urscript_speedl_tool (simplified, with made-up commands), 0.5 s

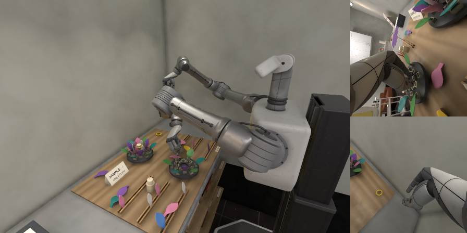R -55 312 1234, 1 100 0, -98 1 21, 10, tips 16 32 134, 17 68 135, 7 48 80, -11 44 71. L 2 560 825, 40 83 -38, 64 4 76, 2, tips 16 -37 134, 17 -63 136, 7 -47 79, -11 -44 70. Base. Camera 641, -1 38 92, 100 3 0

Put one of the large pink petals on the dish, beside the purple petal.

right: speedl(in_tool([0.000, 0.000, 0.000, 0.00, 0.00, 0.00]), a=5)
right: rq_move(231)
right: set_thumb([0.000, 0.000, 0.000])
right: set_index([0.000, 0.000, 0.000])
right: set_middle([0.000, 0.000, 0.000])
right: set_ring([0.000, 0.000, 0.000])
left: speedl(in_tool([0.075, 0.016, -0.043, -0.17, 0.95, -0.59]), a=5)
left: rq_move(231)
left: set_thumb([0.000, -0.002, -0.001])
left: set_index([-0.001, 0.001, -0.002])
left: set_middle([0.000, 0.000, 0.000])
left: set_ring([0.000, 0.000, 0.000])
set_base([0.000, 0.000, 0.000])
